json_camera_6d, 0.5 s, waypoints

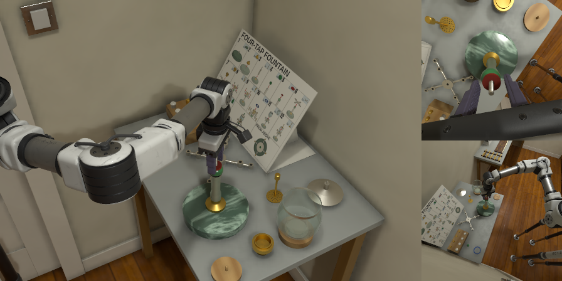R 12 58 1208, 1 74 67, -36 63 -69, 44. Base. Camera 1063, 0 -74 -67
{"arm": {"position": [0.012, 0.058, 1.208], "rotation": [0.932, 0.236, -0.275, -0.362, 0.626, -0.690], "gripper": 0.044}, "base": [0.000, 0.000, 0.000]}

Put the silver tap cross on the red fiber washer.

{"arm": {"position": [0.015, -0.004, 1.214], "rotation": [0.874, 0.319, -0.367, -0.487, 0.588, -0.646], "gripper": 0.059}, "base": [0.000, 0.000, 0.000]}
